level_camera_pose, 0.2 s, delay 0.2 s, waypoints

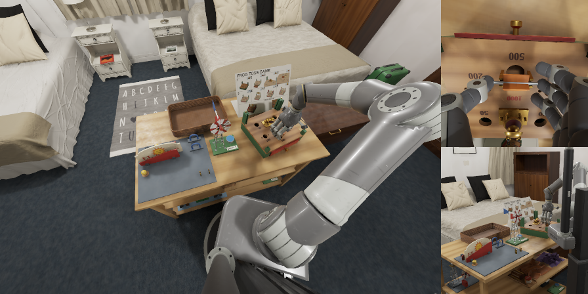R 380 717 556, -2 100 0, -89 -2 -45, 72, tips 0 -46 176, 30 42 178, 0 49 178, -30 42 178. Camera 838, 0 85 53, 100 0 0
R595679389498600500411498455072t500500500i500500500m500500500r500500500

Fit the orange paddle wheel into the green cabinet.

R595682389498600500411498455057t500505499i500499500m500494499r500499500
